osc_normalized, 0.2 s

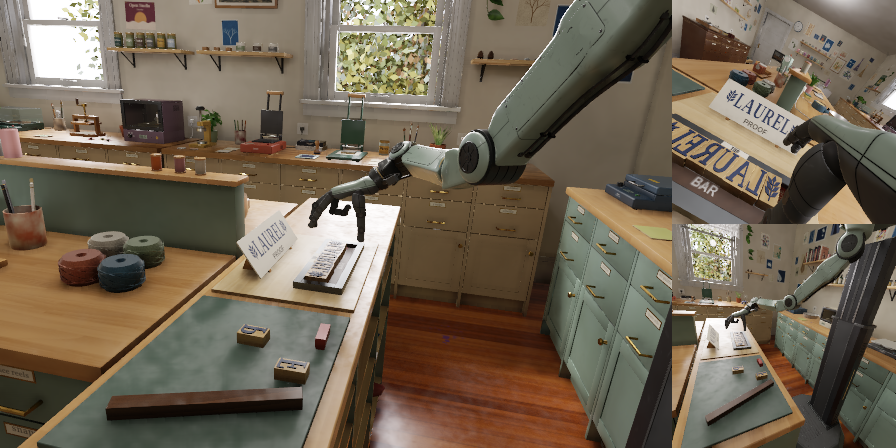R 554 -476 936, 19 15 -97, 98 -3 18, 115, tips 19 -12 147, 30 125 149, 8 122 150, -13 49 80. Base. Camera 331 595 1305, 20 -93 -31, -97 -22 4

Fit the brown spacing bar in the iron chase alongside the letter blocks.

[0.000, 0.000, 0.000, 0.000, 0.000, 0.000, -1.00, 0.000, 0.000, 0.000, 0.000, 0.000, 0.000, 0.000, 0.000, 0.000, 0.000, 0.000, 0.000, 0.000, 0.000, 0.000]
